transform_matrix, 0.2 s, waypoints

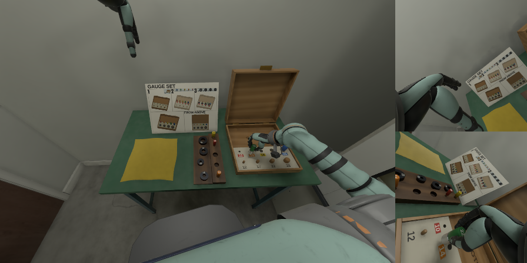R 353 -370 123, 0 0 -100, 92 39 0, 15, tips 13 24 104, 18 51 105, 3 52 105. L 486 42 544, 0 0 -100, -100 0 0, 81, tips 13 10 103, 18 -89 104, 3 -90 105. Base. Head -14 49. Camera 75 -21 658, 63 -16 -76, -25 -97 0
right matrix: -0.387 0.922 -0.001 0.353 0.922 0.387 0.004 -0.370 0.004 0.000 -1.000 0.123; gripper: 0.015; thumb: 0.013 0.024 0.104; index: 0.018 0.051 0.105; middle: 0.003 0.052 0.105
left matrix: -0.001 -1.000 -0.002 0.486 -1.000 0.001 0.001 0.042 -0.001 0.002 -1.000 0.544; gripper: 0.081; thumb: 0.013 0.010 0.103; index: 0.018 -0.089 0.104; middle: 0.003 -0.090 0.105
base: 0.000 0.000 0.000
head: -0.248 0.851

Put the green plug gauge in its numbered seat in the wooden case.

right matrix: -0.385 0.923 -0.001 0.354 0.923 0.385 -0.002 -0.460 -0.001 -0.002 -1.000 0.119; gripper: 0.001; thumb: 0.015 0.046 0.096; index: 0.017 0.035 0.099; middle: 0.004 0.043 0.101
left matrix: 0.001 -1.000 -0.001 0.486 -1.000 -0.001 0.000 0.041 0.000 0.001 -1.000 0.544
head: -0.245 0.841
